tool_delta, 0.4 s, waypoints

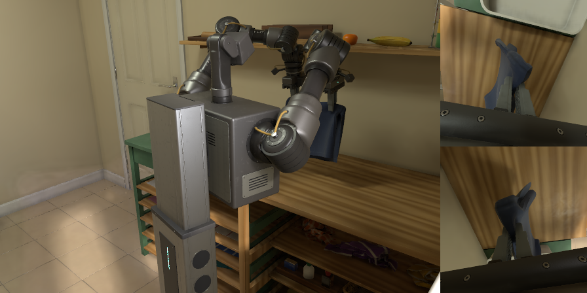R 431 381 1478, 9 99 9, -69 13 -71, 9. L 307 382 1596, 10 99 10, 68 -14 72, 8. Base. Camera 704, -1 34 94, 100 4 0

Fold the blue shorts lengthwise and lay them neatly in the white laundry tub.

R501495458500500500496 L500505458500500500497 B500500500
